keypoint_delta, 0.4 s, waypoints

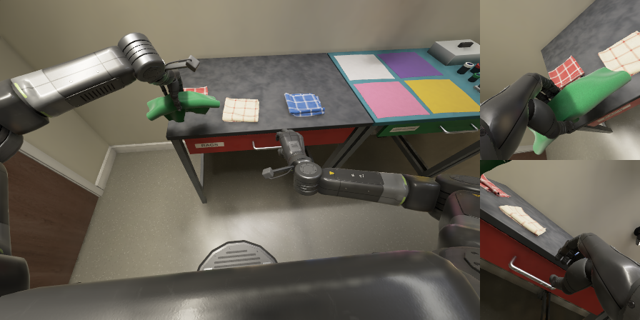R 150 537 417, -5 83 56, -7 -56 82, 29, tips 15 25 124, 21 69 125, 4 69 125, -13 69 122, -27 72 109. L -204 398 502, -1 100 2, 9 2 -100, 46, tips 17 -12 125, 20 -74 126, 4 -72 126, -12 -70 122, -28 -65 110. Base. Head -5 56. Camera 1412, 0 84 55, 100 0 0

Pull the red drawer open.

R496567502496476541497469524t500500500i500500500r500501500l500500500 L500497500499500514502500485t502455486i500526492m501515495r500505498l500500500 B500500500 E501500
